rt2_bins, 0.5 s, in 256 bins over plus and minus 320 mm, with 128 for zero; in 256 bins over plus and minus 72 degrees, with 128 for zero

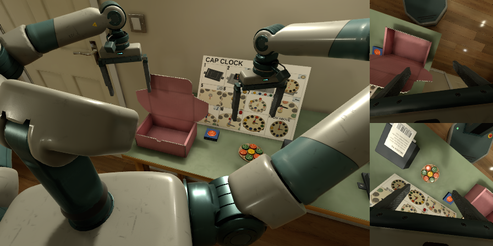R 433 -418 174, 1 1 -100, -4 100 1, 126. L 580 13 224, -1 0 -100, -2 100 0, 128. Base. Camera -126 -145 644, 76 -4 -65, -9 -100 -4

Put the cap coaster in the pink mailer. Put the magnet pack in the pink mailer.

0 119 124 102 131 109 187 23 151 131 145 121 149 177 10 128 128 128
